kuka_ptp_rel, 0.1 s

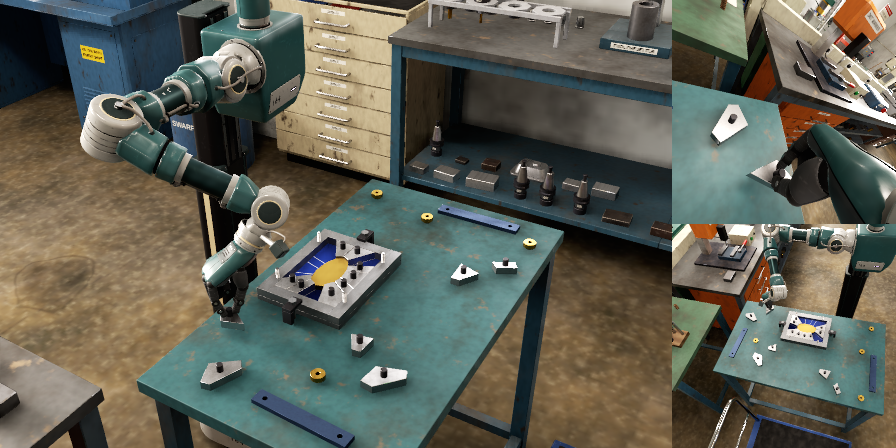R joints 10 97 -36 114 -112 97 -26, 289 -510 66, 0 0 -100, -63 -78 0, 1, tips 15 35 125, 17 57 126, 6 45 63, -10 41 57, -22 41 52. Torso joints 715. Base. Camera 1051 -1425 993, -42 74 -53, 88 48 -3

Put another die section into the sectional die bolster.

PTP_REL {A1 1.28, A2 -1.55, A3 2.10, A4 -0.24, A5 2.91, A6 4.67, A7 4.20}
GRIP(0.0)
